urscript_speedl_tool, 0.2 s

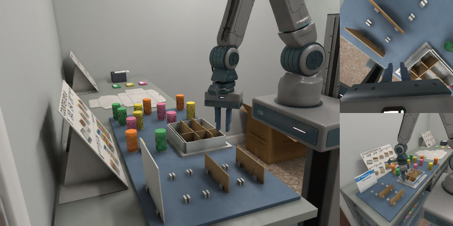R 157 343 841, 0 100 0, -91 0 43, 20. Camera 467, -2 32 95, 100 5 0

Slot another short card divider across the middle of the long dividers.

speedl(in_tool([0.104, -0.148, -0.001, -0.02, 0.00, -1.22]), a=5)
rq_move(209)
